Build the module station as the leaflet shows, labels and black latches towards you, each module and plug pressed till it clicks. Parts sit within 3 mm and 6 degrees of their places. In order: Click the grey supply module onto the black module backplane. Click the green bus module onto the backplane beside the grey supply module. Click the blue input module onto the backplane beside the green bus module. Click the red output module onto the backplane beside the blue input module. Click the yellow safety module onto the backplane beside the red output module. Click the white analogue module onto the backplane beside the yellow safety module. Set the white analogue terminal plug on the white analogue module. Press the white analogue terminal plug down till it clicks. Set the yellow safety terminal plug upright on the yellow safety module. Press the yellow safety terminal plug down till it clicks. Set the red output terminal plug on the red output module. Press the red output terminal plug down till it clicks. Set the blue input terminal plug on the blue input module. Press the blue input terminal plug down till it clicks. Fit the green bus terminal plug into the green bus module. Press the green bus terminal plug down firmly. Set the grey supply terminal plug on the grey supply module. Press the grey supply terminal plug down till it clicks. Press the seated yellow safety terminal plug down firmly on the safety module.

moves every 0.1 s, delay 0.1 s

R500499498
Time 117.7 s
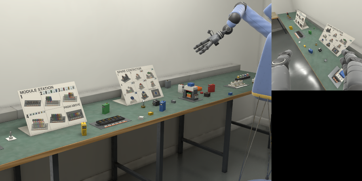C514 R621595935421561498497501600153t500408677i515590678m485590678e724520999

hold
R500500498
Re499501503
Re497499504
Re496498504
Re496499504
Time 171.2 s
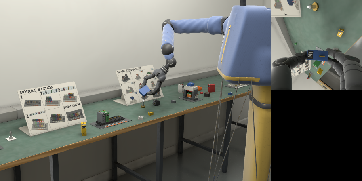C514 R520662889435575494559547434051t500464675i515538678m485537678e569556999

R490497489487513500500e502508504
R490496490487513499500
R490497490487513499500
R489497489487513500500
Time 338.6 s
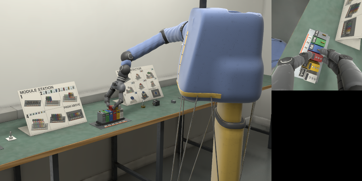C514 R459680846466590472417485554025t500475676i515518676m485527678e559569946

hold
hold
Rt500507498i500501500m500489497
Rt500505499i500502501m500491498
Rt500504499i500503501m500492498
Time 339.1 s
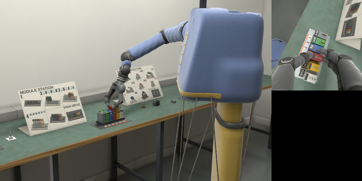C514 R459680846466590472417485554024t500475677i515517676m485527679e559569946

Rt500509497i500499500m500488497
R501499498t500516494i500493497m500482494
R502499498t500521492i500489496m500479493
R502499498t500519492
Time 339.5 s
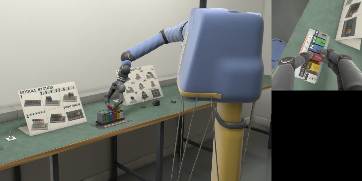C514 R459680846466590472417485554020t500477676i515513675m485528679e559569946

R502500498t500519493i500494498m500476492
Rt500517493
R502501498
R503503497
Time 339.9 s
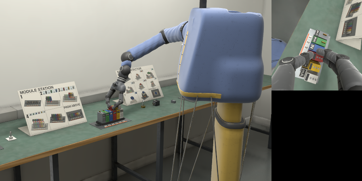C514 R460681846466590472417485554017t500479676i515507673m485529679e559569946

R503504497t500518492i500498499m500472490
R503506497t500522490i500495498m500468488
R503506497t500525488i500492496m500464486
R503505497t500528487i500491496m500460484
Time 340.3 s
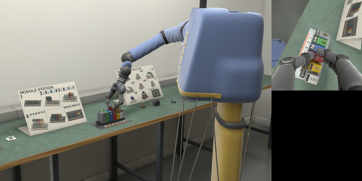C514 R460682845465590472417485554014t500482674i515504672m485531679e559570946

R502504497t500531484i500490495m500455481
R502502498t500534481i500490495m500451478
R502500498t500518492i500496498m500473492
Rt500499500i500503501m500499500
